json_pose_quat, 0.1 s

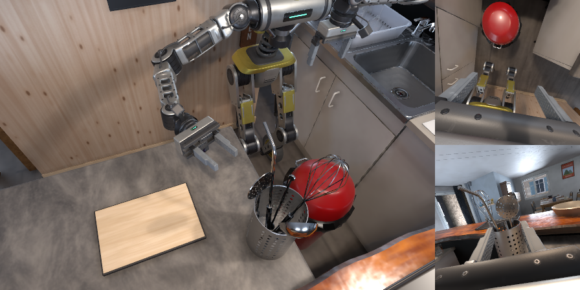R 592 -485 217, 93 33 14, 34 -94 -3, 50. L 340 -27 217, 0 0 -100, 0 -100 0, 110. Camera 938 -649 759, -56 24 -79, 36 93 3
{"right": {"position": [0.592, -0.485, 0.217], "rotation": [0.139, -0.647, -0.101, -0.743], "gripper": 0.050}, "left": {"position": [0.340, -0.027, 0.217], "rotation": [0.000, 1.000, 0.001, -0.001], "gripper": 0.110}}

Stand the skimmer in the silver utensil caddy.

{"right": {"position": [0.591, -0.485, 0.217], "rotation": [0.141, -0.646, -0.102, -0.743]}}
